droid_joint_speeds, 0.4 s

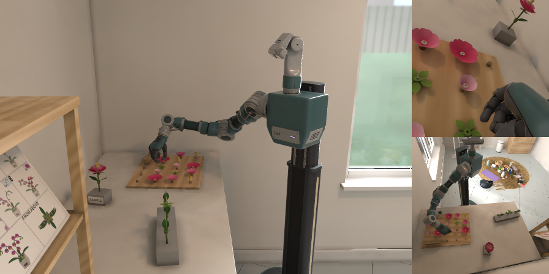R joints -29 50 58 75 84 -83 -59, 269 -635 53, -1 6 -100, 97 23 0, 10, tips 18 29 106, 18 65 108, 6 44 74, -10 40 66, -21 39 59. Torso joints 698. Base. Camera 1376 856 727, -67 -69 -28, -72 69 0

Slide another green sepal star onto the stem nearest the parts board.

[-0.04, -0.03, -0.03, 0.13, -0.11, 0.08, 0.04, 0.89, 0.000, 0.000, 0.000, 0.000, 0.000, 0.000, 0.000, 0.000, 0.000, 0.000, 0.000, 0.000, 0.000, 0.000, 0.000, 0.000, 0.000, 0.000, 0.000]
